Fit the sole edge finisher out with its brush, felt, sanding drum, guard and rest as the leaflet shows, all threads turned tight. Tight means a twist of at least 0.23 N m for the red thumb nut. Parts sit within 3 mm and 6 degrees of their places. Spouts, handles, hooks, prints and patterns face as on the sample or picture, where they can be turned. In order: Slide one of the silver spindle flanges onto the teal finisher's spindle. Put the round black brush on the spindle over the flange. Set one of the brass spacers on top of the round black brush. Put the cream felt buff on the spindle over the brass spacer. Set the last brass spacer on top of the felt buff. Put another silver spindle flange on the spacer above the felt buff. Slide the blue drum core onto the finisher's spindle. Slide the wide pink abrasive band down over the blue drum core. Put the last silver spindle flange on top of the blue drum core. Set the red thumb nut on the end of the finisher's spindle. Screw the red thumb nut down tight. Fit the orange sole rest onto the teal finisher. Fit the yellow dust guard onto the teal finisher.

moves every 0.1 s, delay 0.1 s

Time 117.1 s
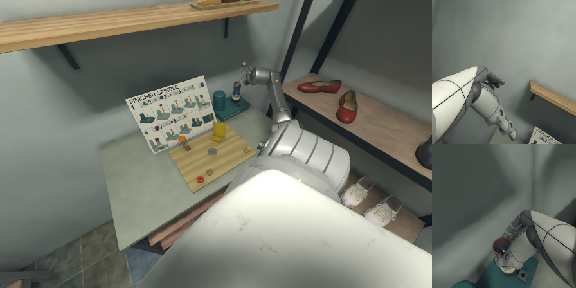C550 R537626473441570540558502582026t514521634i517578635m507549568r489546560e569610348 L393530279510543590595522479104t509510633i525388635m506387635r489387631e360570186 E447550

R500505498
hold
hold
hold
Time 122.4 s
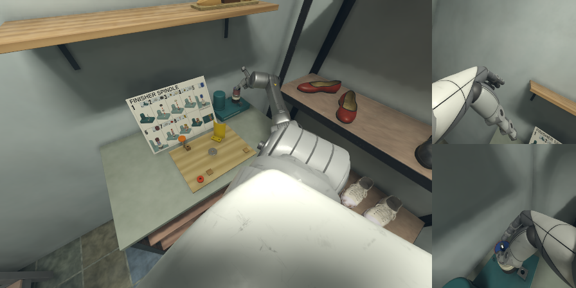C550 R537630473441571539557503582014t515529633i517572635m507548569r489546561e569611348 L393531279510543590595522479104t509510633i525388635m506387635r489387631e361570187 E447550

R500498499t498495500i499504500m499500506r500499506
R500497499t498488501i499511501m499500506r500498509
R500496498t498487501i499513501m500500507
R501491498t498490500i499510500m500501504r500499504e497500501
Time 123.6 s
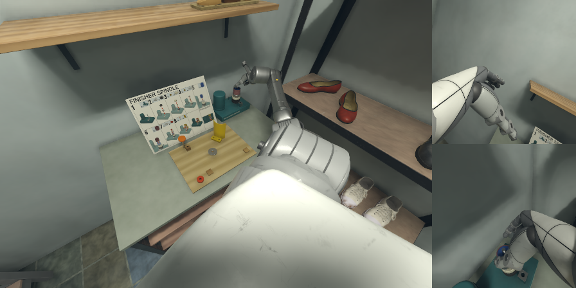C551 R537624473441571539558503582032t513517634i516585636m507547580r489544571e570609349 L393530279510543590595522479104t509510633i525388635m506387635r489387631e361570186 E447550

R499490494t499495500i500505500
R498484488
R495489474501497500500e510509487
R491499460501494500500e513518476
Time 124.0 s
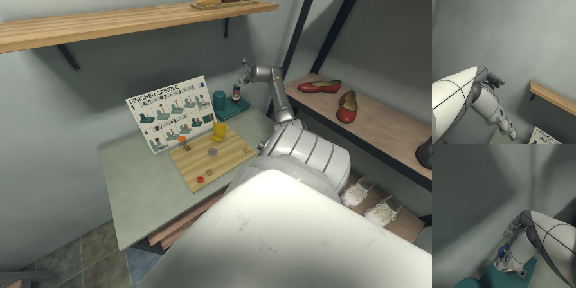C551 R535620467441571538556502583039t512513634i516589636m507547580r489544571e573610345 L393531279510543590595522479104t509510633i525388635m506387635r489387631e361570186 E447550

R489505452500493500500e516521470
R488506448500493500500e516520467
R488507447500493500500e515518466
R487507447500493500500e515516466
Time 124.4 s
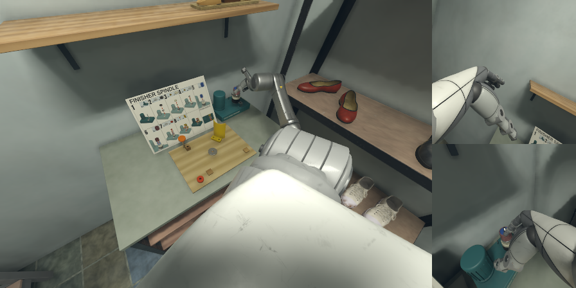C550 R530623446438571533549501587039t512512634i516589636m507547580r489544571e580619331 L393530279510543590595522479104t509510633i525388635m506387635r489387631e360570186 E447550

R487508447500493500500e514515466
R488507448500492501500e513513465
R488506448500492501500e511511465
R488507447500493500500e511510465
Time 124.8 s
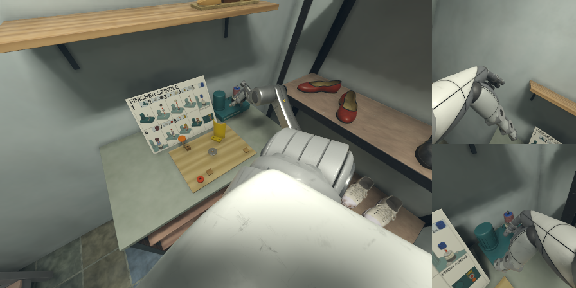C550 R524626424435571528540501592039t512512634i516589636m507547580r489544571e585625315 L393530279510543590595522479104t509510633i525388635m506387635r489387631e360570187 E447550

R487507447500493500500e510508465
R487507448500492500500e509507464
R487507448500492501500
R488507447500493501500
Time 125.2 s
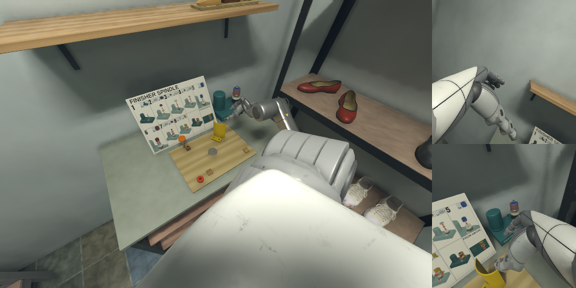C550 R518629401433571522530500595039t512512634i516589636m507547580r489544571e589629299 L393530279510543590595522479104t509510633i525388635m506387635r489387631e360570187 E447550

R488507447500493500500e507503463
R488509448500493500500e505502462
R488515451500492500500e505500460
R489522455500492500500e504498460
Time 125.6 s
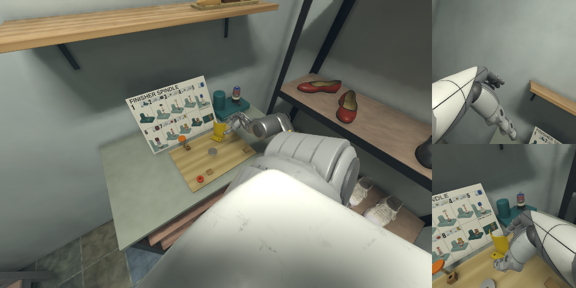C550 R512634379431571516521499598039t512512634i516589636m507547580r489544571e591630281 L393530279510543590595522479104t509510633i525388635m506387635r489387631e360570187 E447550

R493532466e499499463
R496538479499498501500e495501469
R498534490
R500524497
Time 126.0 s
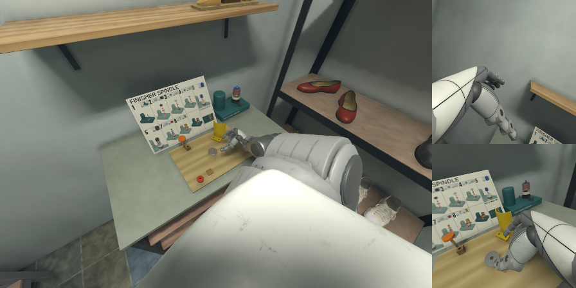C550 R509649369430571512517499599039t512512634i516589636m507547580r489544571e590630268 L392531279510543590595522479104t509510633i525388635m506387635r489387631e360570187 E447550

R502512500
hold
R501500499
hold
hold
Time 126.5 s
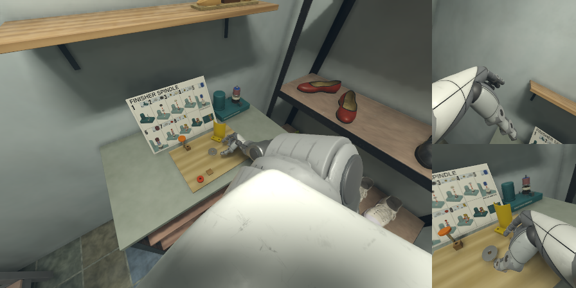C550 R510652369430571512517500599039t512512634i516589636m507547580r489544571e590630267 L392531279510543590595522479104t509510633i525388635m506387635r489387631e361570187 E447550

hold
R501499500
R501499501
hold
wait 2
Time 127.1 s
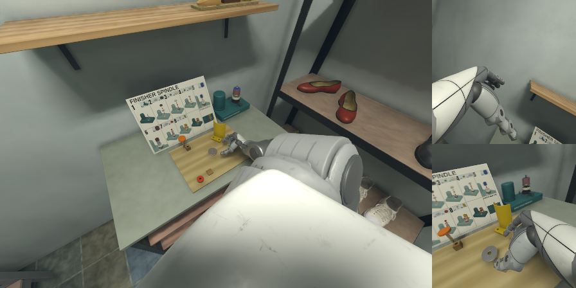C550 R510652370430571512517500599039t512512634i516589636m507547580r489544571e590630268 L392531279510543590595522479104t509510633i525388635m506387635r489387631e360570187 E447550

R493505500
R485512501
R480515502
R479517502
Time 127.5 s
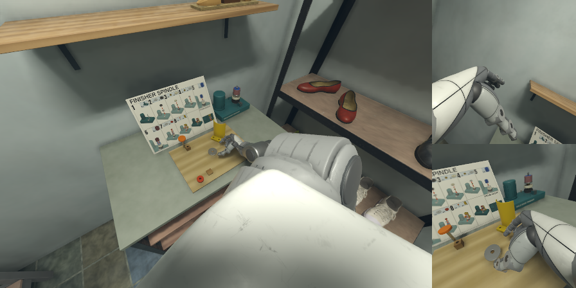C550 R504656370430571512517500599039t512512634i516589636m507547580r489544571e585633269 L392531279510543590595522479104t509510633i525388635m506387635r489387631e360570187 E447550

R483515502
R489512501
R493510500
R495510500e491505499
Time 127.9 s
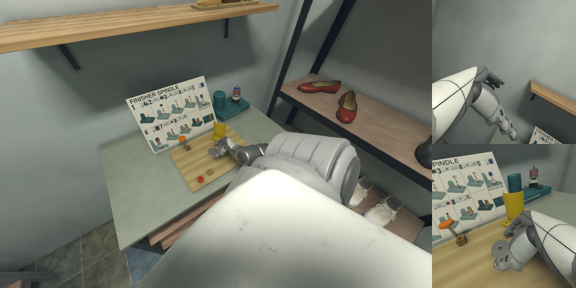C550 R498663371430571512517500599039t512512634i516589636m507547580r489544571e580637269 L393531279510543590595522479104t509510633i525388635m506387635r489387631e361570187 E447550

R497506500
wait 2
Rt500502500i500499500
Rt501505500i500496500
hold
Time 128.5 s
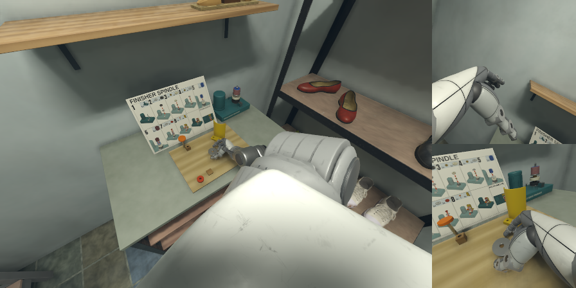C550 R497664371430571512517500599038t512513634i516588636m507547580r489544571e578637269 L393531279510543590595522479104t509510633i525388635m506387635r489387631e361570187 E447550

Rt501503500i500496500
Ri500495500
Rt500501500i500495500
Rt500502500i500494500
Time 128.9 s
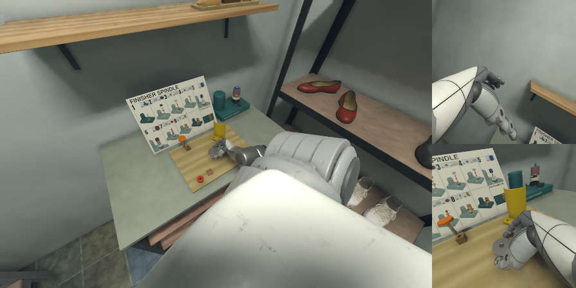C550 R497664371430571512517500599032t513517634i516582636m507547580r489544571e578637269 L393531279510543590595522479104t509510633i525388635m506387635r489387631e361570187 E447550

Rt501503500i500494500
Rt501504500i500493500
Rt500501500i500497499
Rt500506499i500493498m500500499r500500499
Rt501510498i501490497m500500496r500500497
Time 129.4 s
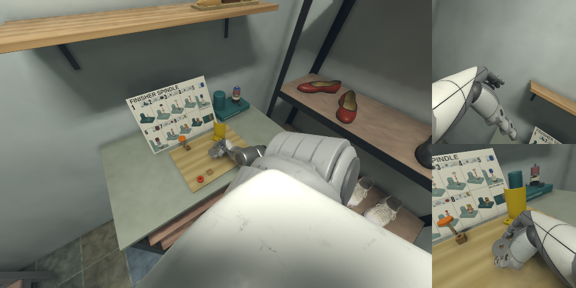C550 R497664371430571512517500599029t513517634i516579636m507547580r489544571e578637269 L393531279510543590595522479104t509510633i525388635m506387635r489387631e361570187 E447550

Rt501513498i501489498
Rt501513498i502489498m500500496r500500497
Rt500512498i501489498m500500497r500500497
Rt500512499i501488498m500500497r500500497
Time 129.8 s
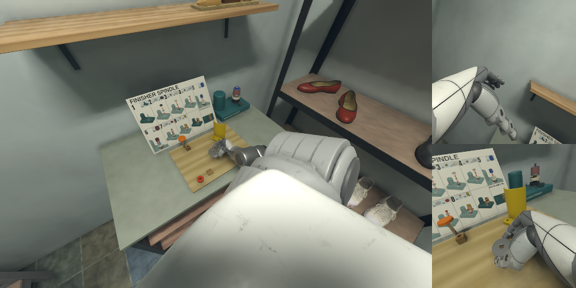C550 R497664371430571512517500599027t513518634i517578635m507547576r489544568e578637269 L393531279510543590595522479104t509510633i525388635m506387635r489387631e361570187 E447550

Rt501512499m500500497r500500497
R501498499t500512499m500500497r500501497
R501489499t500512498m500500497r500501497
R501477499t500512498m500500497r500501497
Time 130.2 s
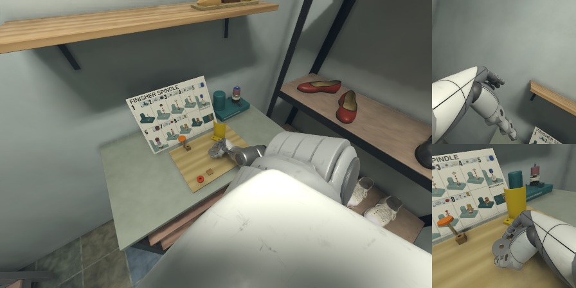C550 R497664371430571512517500599028t513518634i516578635m507547572r489544564e579637269 L393531279510543590595522479104t509510633i525388635m506387635r489387631e361570187 E447550

R500463500t500512498m500501497r500501497
R501453501t500512498e499502515
R503450507t500512499m500501498r500501499e501501525
R507452516t500512499m500501499r499501499e504498537
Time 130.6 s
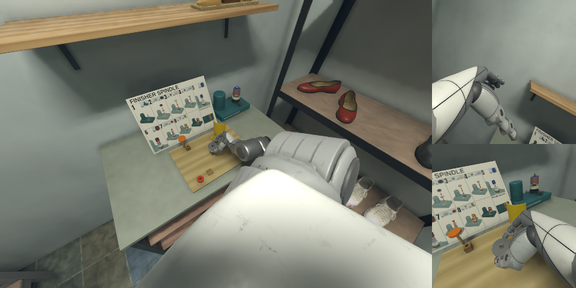C550 R497647372430571512517500599028t513518634i516578635m507548568r489545561e579637276 L393530279510543590595522479104t509510633i525388635m506387635r489387631e361570187 E447550

R512463530500503500500t500512499
R516476541500506500500t500512498
R518485547500507500500t500512498e496497538
R519491549501507500500t500512498e495497535
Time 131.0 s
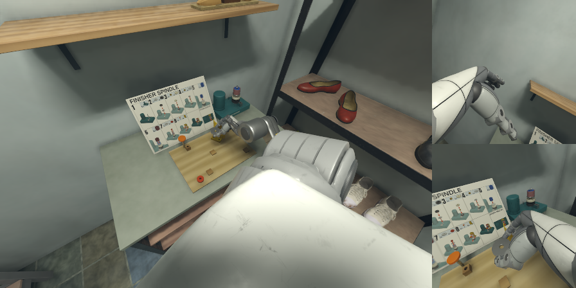C550 R503633386431571516522500598028t513518634i516577635m507549568r488546560e580636293 L393530279510543590595522479104t509510633i525388635m506387635r489387631e361570187 E447550

R519493549501507500500t500512498e495495533
R520493549501507500500t500512498e495494533
R520493549501507500500t500512498e494493533
R519494549500507500500t500512498e493492533
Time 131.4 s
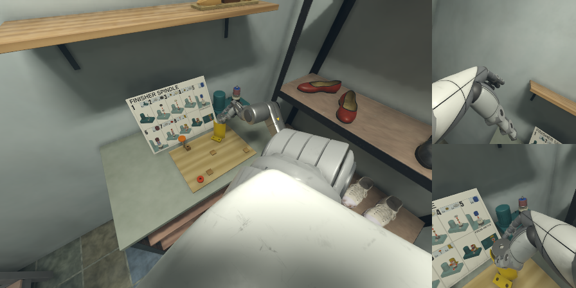C550 R512629409433571522531500595028t513518634i516577635m507549568r488546560e579633308 L393530279510543590595522479104t509510633i525388635m506387635r489387631e361570187 E447550

R519494548500507499500t500512498e492490532
R520494549501507499500t500512498e492489532
R519494549501507499500t500512498e491488532
R519493548501507500500t500512498e490487532
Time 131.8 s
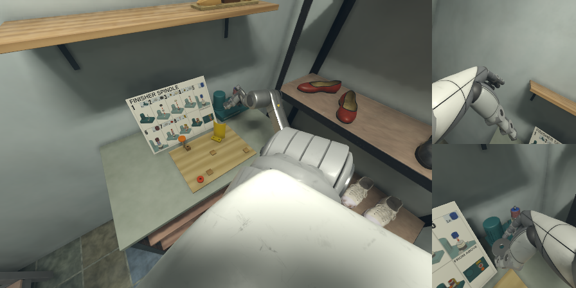C550 R520627430435571528540500592028t513518634i516577635m507549568r488546560e576628322 L393531279510543590595522479104t509510633i525388635m506387635r489387631e361570187 E447550

R519493549501507500500t500512499e489486532
R519494548501507499500t500512499e488484533
R519494548501507499500t500512499e487482533
R519494548501507499500t500512498e486480533
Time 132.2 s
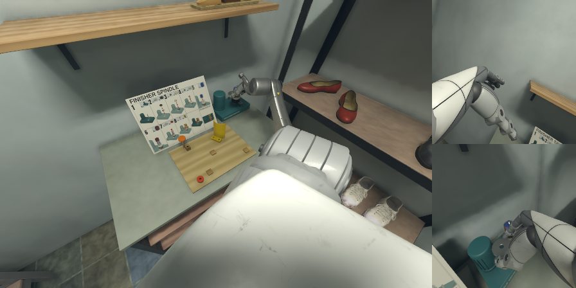C550 R529624452438571534548500588028t513518634i516577635m507549568r488546560e572620337 L393530279510543590595522479104t509510633i525388635m506387635r489387631e360570186 E447550

R518494544501507499500t500512498e486479531
R515495538501507499500t500512498e486480527
R510502525t500512498e489488517
R506509512t500512498
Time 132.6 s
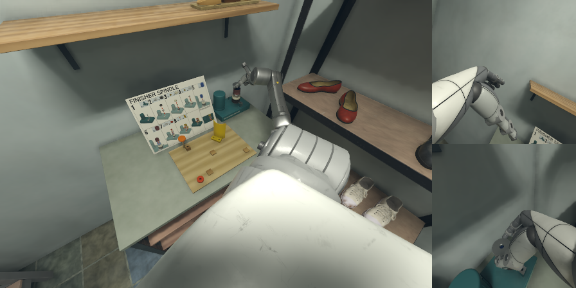C551 R536622471441570539556500583028t513518634i516577635m507549568r488546560e567612347 L393530279510543590595522479104t509510633i525388635m506387635r489387631e361570186 E447550

R503507504t500512498
R501502500t499512498
Rt499512498
R500499498500501500500t499512498
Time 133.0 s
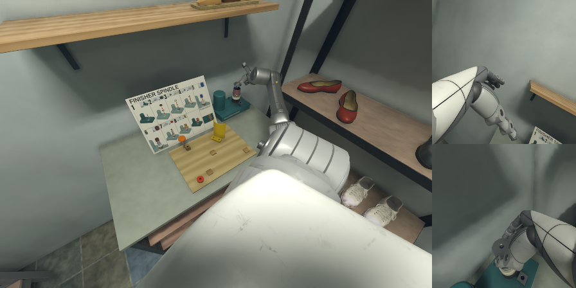C550 R537625473442571540556500583028t513518634i516577635m507549568r488546560e567612348 L393530279510543590595522479104t509510633i525388635m506387635r489387631e360570186 E447550

Rt499512498
Rt499512498
Rt499512498
Rt499512498
R500498498t499512498
R499498497t499512498
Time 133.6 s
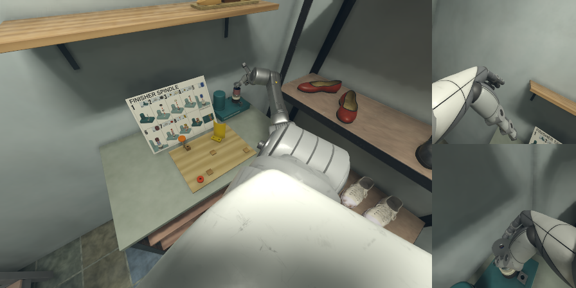C550 R537625473442571540557500582028t513518634i516577635m507549568r488546560e566612348 L393530279510543590595522479104t509510633i525388635m506387635r489387631e360570186 E447550

Rt499512498
Rt499512498
R501498499t499512498
Rt499512498
R501500499t499512498
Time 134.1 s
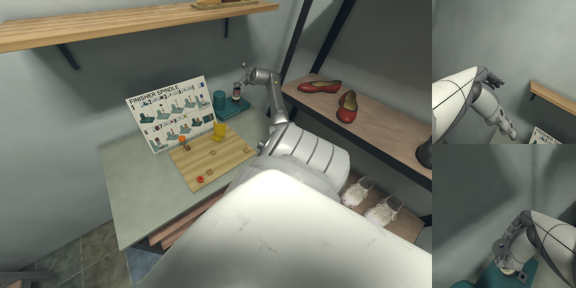C550 R537625473442571540557500582028t513518634i516577635m507549568r488546560e567612348 L393530279510543590595522479104t509510633i525388635m506387635r489387631e361570186 E447550

R500503499t499512498
R500505499t499512499
R500506498t499512499
R500507498t499512498
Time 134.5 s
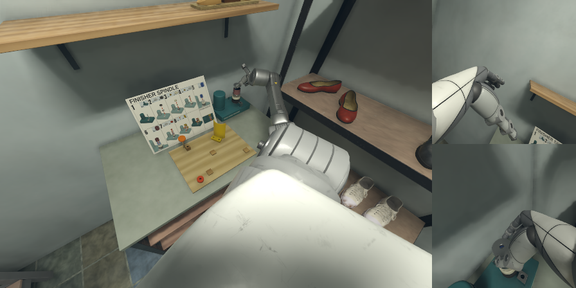C550 R537627473442571540557500582029t513518634i516577635m507549568r488546560e566612348 L393530279510543590595522479104t509510633i525388635m506387635r489387631e361570186 E447550

R501508499t499512498
R501505499t499512498
R500502498t499512498
R500499498t499512498
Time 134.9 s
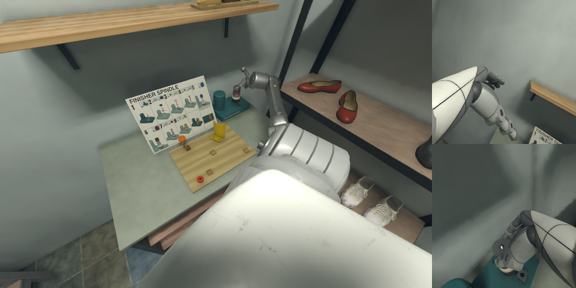C551 R537630473442571540557500582028t513518634i516577635m507549568r488546560e566613347 L393530279510543590595522479104t509510633i525388635m506387635r489387631e360570186 E447550

Rt499512498
Rt499512498
Rt499506499i501494499
Rt500500501i500499500
Rt500499500i500501500
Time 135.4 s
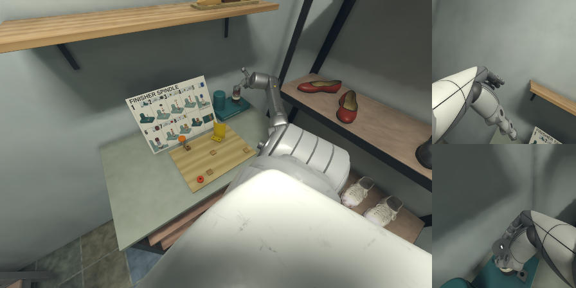C550 R537630473442571540557500582029t513518634i516578635m507549568r488546560e566613347 L393530279510543590595522479104t509510633i525388635m506387635r489387631e360570186 E447550

Ri500501500
Rt500500499i500501500
Rt500499500i500501500
Rt499495500i500505500m500500501r500500501
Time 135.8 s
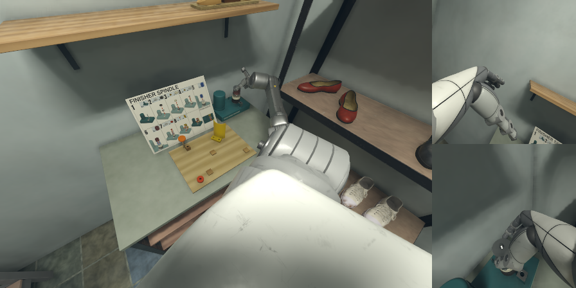C550 R537630473442571540557500582032t513516634i516579636m507549568r488546560e566613347 L393530279510543590595522479104t509510633i525388635m506387635r489387631e361570186 E447550

Rt499495500i500509500m500499506r500498505
Rt499497500m500498508r501497507
Rt500499500i500504500m500498508r501497507
Rt500502500m500500506r501499506
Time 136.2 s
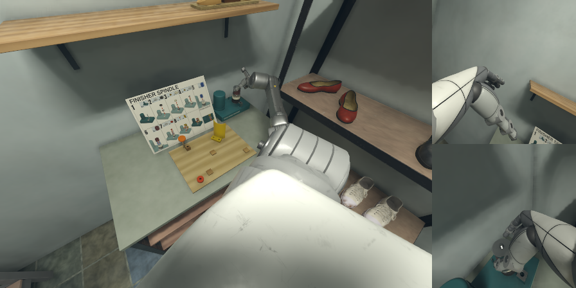C550 R537630473442571540557500582039t512512634i516588636m507547574r489544566e566613347 L393530279510543590595522479104t509510633i525388635m506387635r489387631e361570186 E447550

Rm500500504r500500504
hold
Rm500500502
Rr500500501
hold
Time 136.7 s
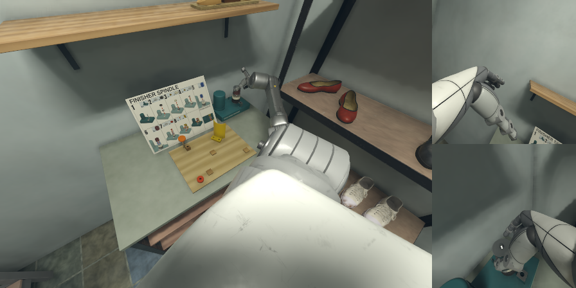C550 R537630473442571540557500582037t513513634i516588636m507547580r489543571e566613347 L393530279510543590595522479104t509510633i525388635m506387635r489387631e361570186 E447550

hold
R500488498t500501500i500497500e497498503
R500477497t500503500i500495500e500495504
R498465492i500495500e505493503
R496459484500499500500i500496500e509495500
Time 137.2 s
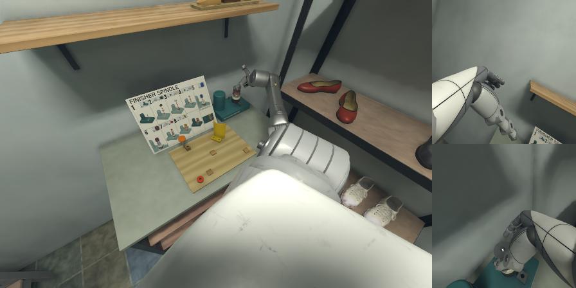C551 R537624473442571540557500582034t513515634i516584636m507547580r489543571e567612348 L393531279510543590595522479104t509510633i525388635m506387635r489387631e361570186 E447550

R493470470500496500500t500502500e513503491
R490487458500493500500t500502500e515512480
R488500452500492500500t500503500e515518472
R487508450500493500500t500501500i500497500e513520469
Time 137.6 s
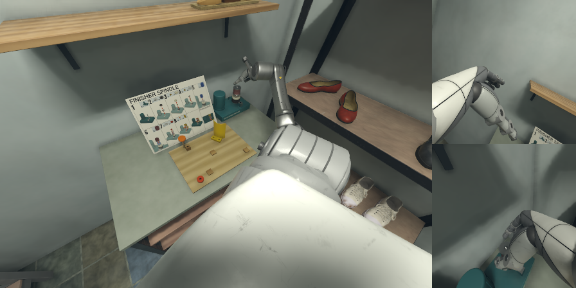C550 R533614459440571537552499585031t513517634i516582636m507547580r489543571e574616340 L393530279510543590595522479104t509510633i525388635m506387635r489387631e361570186 E447550

R486513449499493501500t500505500i501493499m500500498r500500498e512521467
R486513449499492501500t500502500i500500499m500501500r500500501e511519467
R486513449499492500500t500501500i500502500m500500501r500500501e511517466
R487512449500492500500m500500501r500500501e510515465
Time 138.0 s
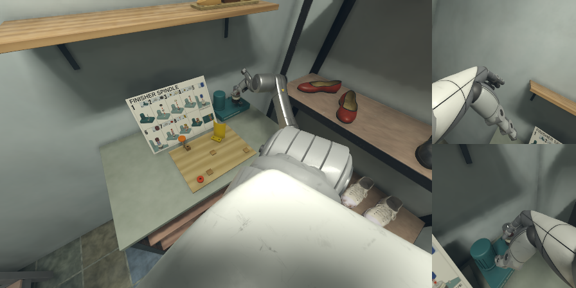C550 R527619438437571531543499590026t514521634i517579635m507547579r489543571e579625324 L393530279510543590595522479104t509510633i525388635m506387635r489387631e361570187 E447550

R486512449500492501500e509514465
R486513449499493501500e508513465
R487513449499493500500e508511464
R487512449500492500500e507509463
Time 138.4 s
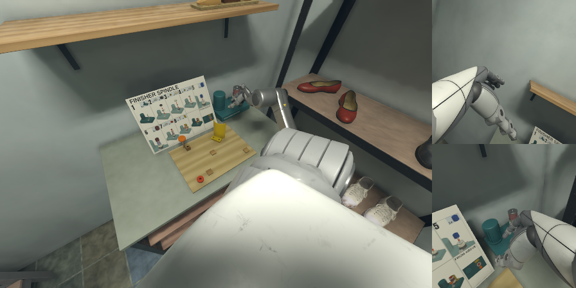C550 R520625416434571525535499594028t514520634i516581635m507547580r489543571e582630309 L393530279510543590595522479104t509510633i525388635m506387635r489387631e360570187 E447550

R486512449500492501500e506508462
R486513449499493501500e506506462
R487513450499493500500e505505462
R487513450499493500500e504503461
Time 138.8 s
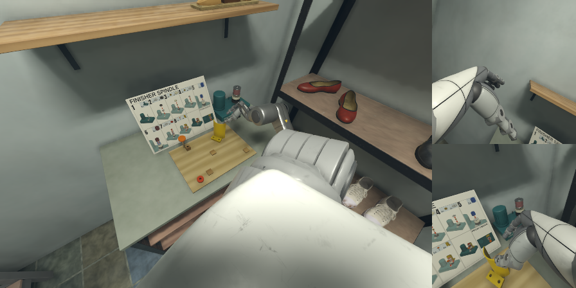C550 R514630394432571518525499597028t514520634i516581635m507547580r489543571e584634291 L393530279510543590595522479104t509510633i525388635m506387635r489387631e360570187 E447550

R486512450499492501500e504501460
R486513449500492501500e504500458
R487513449500493500500e504498458
R487513449499493500500e503496458
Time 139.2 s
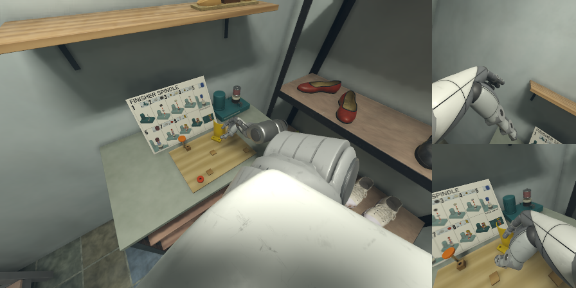C550 R508636373430571511515499599028t514520634i516581635m507547580r489543571e585634273 L393530279510543590595522479104t509510633i525388635m506387635r489387631e360570187 E447550

R487512450499493501500e511488463
R487512450500493501500e518481467
R487513450500493500500e521477472
R487513451499493500500e520477475
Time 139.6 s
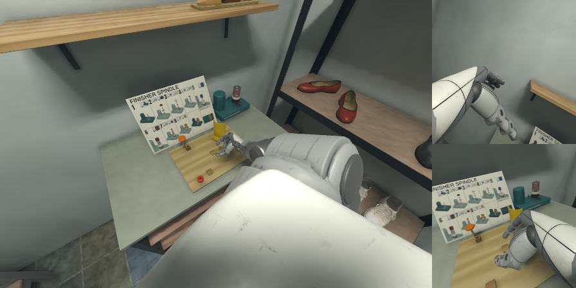C550 R501641351430571505506499600028t514520634i516581635m507547580r489543571e591627257 L392530279510543590595522479104t509510633i525388635m506387635r489387631e361570187 E447550

R488514454499493501500e514481475
R490515460499493501500e507485476
R494517475e503491484
R498517488
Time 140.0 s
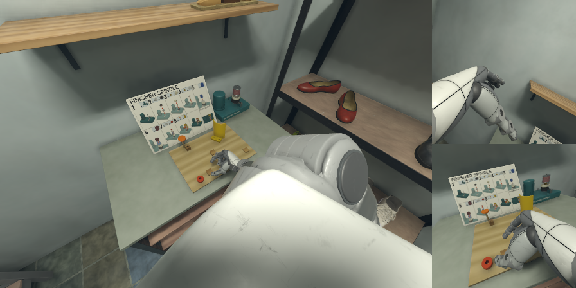C550 R496648333430571498496499600028t514520634i516581635m507547580r489543571e594621247 L392531279510543590595522479104t509510633i525388635m506387635r489387631e361570187 E447550

R500511496
hold
hold
hold
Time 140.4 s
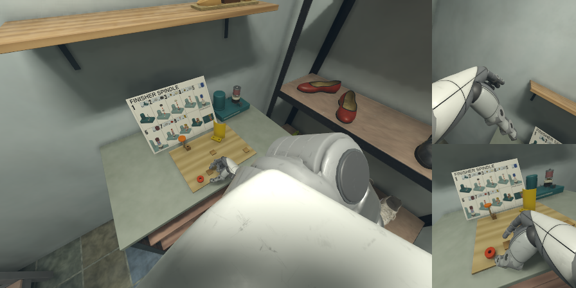C550 R495652332429571497496500600028t514520634i516581635m507547580r489543571e594620246 L392531279510543590595522479104t509510633i525388635m506387635r489387631e361570187 E447550

hold
hold
R501500501
R502501501
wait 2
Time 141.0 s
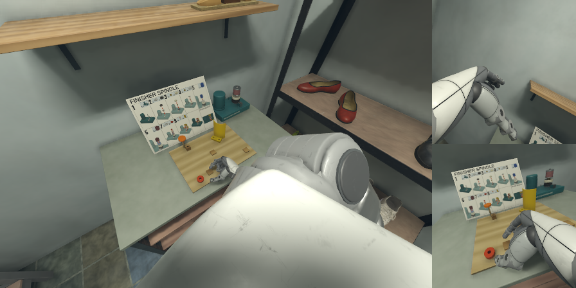C550 R496652332429571497496500600028t514520634i516581635m507547580r489543571e595620247 L392531279510543590595522479104t509510633i525388635m506387635r489387631e361570187 E447550

hold
R493505499
R484511499
R479515499
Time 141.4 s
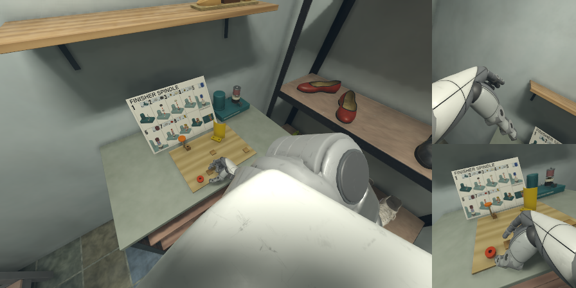C550 R492655332429571497496500600028t514520634i516581635m507547580r489543571e591623247 L392531279510543590595522479104t509510633i525388635m506387635r489387631e360570187 E447550

R479516498
R484514498
R489512499
R493511499
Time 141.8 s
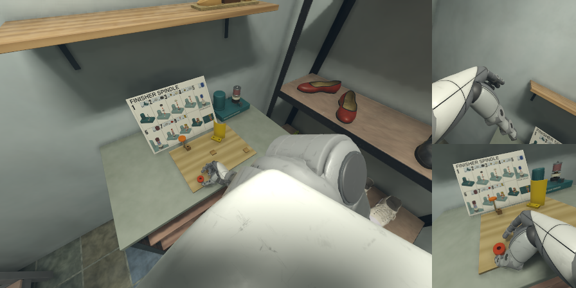C550 R484661332429571497496500600028t514520634i516581635m507547580r489543571e584628247 L392531279510543590595522479104t509510633i525388635m506387635r489387631e361570187 E447550

R495510499
R497506500
hold
hold
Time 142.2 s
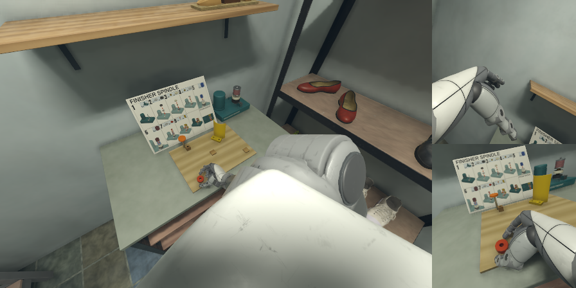C550 R483664331429571497496500600028t514520634i516581635m507547580r489543571e582629247 L392531279510543590595522479104t509510633i525388635m506387635r489387631e361570187 E447550

hold
Rt501504500i500497500
Rt501505500i500495500
Rt501505500
Rt501504500i500495500
Rt501504500i500495500
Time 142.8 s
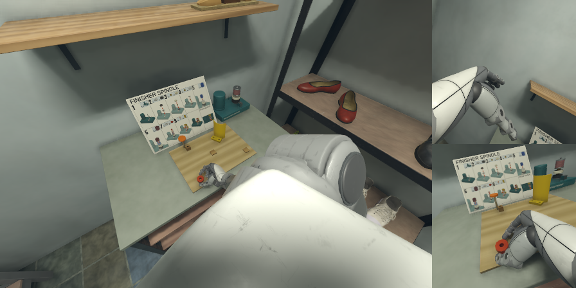C550 R483664331429571497496500600021t514525634i517577635m507547580r489543571e582629247 L392531279510543590595522479104t509510633i525388635m506387635r489387631e361570187 E447550

Ri500495500
Rt501503500i500495500
Rt500501500i500498500
Rt500506499i500494498m500500499r500500498
Rt501510498i501490497m500500496r500500497
